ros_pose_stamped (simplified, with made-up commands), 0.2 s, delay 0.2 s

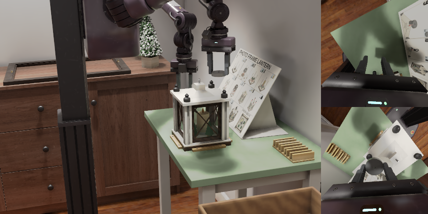R 411 -95 277, 1 -1 -100, -76 65 -2, 49. L 370 228 133, 0 0 -100, 89 -46 0, 38. Base. Camera -124 -1646 682, 19 93 -31, 98 -21 -4
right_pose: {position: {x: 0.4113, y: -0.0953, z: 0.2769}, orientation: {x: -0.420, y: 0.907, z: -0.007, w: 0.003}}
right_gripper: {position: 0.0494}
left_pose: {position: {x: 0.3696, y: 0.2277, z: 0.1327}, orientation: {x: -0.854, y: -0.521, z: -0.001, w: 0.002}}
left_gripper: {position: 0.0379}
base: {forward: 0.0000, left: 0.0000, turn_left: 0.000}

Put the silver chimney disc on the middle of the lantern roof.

right_pose: {position: {x: 0.3575, y: -0.0474, z: 0.2744}, orientation: {x: -0.421, y: 0.907, z: -0.005, w: 0.001}}
right_gripper: {position: 0.0394}
left_pose: {position: {x: 0.3695, y: 0.2281, z: 0.1324}, orientation: {x: -0.854, y: -0.521, z: -0.001, w: 0.002}}
base: {forward: 0.0001, left: -0.0001, turn_left: 0.000}
